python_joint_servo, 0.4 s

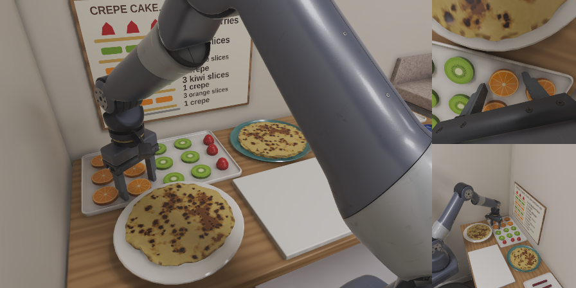R joints -8 53 69 0 58 -5, 596 73 17, -1 0 -100, -22 98 0, 70. Torso joints 507. Base. Camera 107 256 437, 64 -55 -53, -65 -76 -1
arm.servo_j([-0.135, 0.926, 1.204, -0.002, 1.018, -0.082])
arm.gripper.move(0.070)
torso.move(0.507)
base.move(0.000, 0.000, 0.000)

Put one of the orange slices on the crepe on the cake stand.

arm.servo_j([-0.132, 0.924, 1.209, 0.003, 1.009, -0.087])
arm.gripper.move(0.067)
